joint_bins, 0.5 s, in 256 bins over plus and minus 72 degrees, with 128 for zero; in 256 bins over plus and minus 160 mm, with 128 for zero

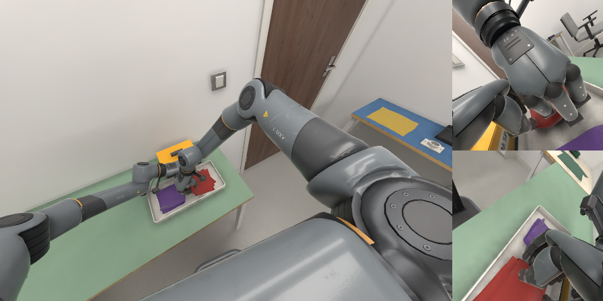R joints 90 21 -134 74 -30 23 105, 479 10 55, 9 -33 -94, -16 93 -34, 19, tips 17 29 123, 25 65 125, 6 65 125, -13 40 66. L joints 54 37 -98 63 -2 31 59, 557 11 56, 5 -33 -94, -16 93 -33, 19, tips 17 -29 124, 25 -65 125, 6 -65 125, -13 -40 66. Torso joints 769. Base. Camera 121 -26 738, 59 -23 -78, -36 -93 0

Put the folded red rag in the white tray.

134 160 142 156 129 129 118 117 128 116 128 129 139 127 128 139 128 128 128 128 167 144 103 161 116 113 168 112 128 139 128 129 117 128 128 117 128 128 128 128 128 128 128 128
